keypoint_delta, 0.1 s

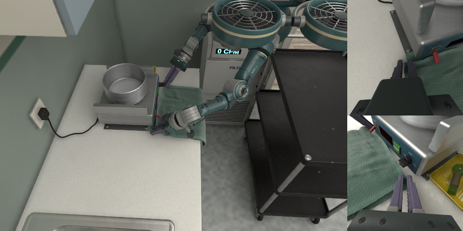R -40 863 874, -55 60 -58, -73 0 69, 8. L -85 864 596, -64 74 21, 31 0 95, 12. Camera 1796, 0 79 62, 100 0 0

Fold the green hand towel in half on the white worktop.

R503500497497500504504500498 L501501504498499493502499505
